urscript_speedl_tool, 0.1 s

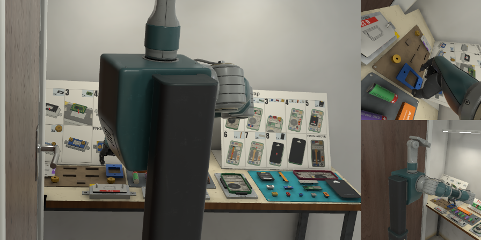R -161 724 1823, -6 94 33, -99 0 -16, 42, tips 15 8 124, 15 85 126, 6 44 74, -10 40 66, -22 39 59. Base. Camera 768, 3 29 96, 100 -9 0

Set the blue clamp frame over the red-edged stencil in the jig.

speedl(in_tool([0.022, -0.003, 0.044, 0.00, 0.00, 0.00]), a=5)
rq_move(144)
set_thumb([0.000, 0.000, 0.000])
set_index([0.000, 0.000, 0.000])
set_middle([0.000, 0.000, 0.000])
set_ring([0.000, 0.000, 0.000])
set_little([0.000, 0.000, 0.000])
set_base([0.000, 0.000, 0.00])
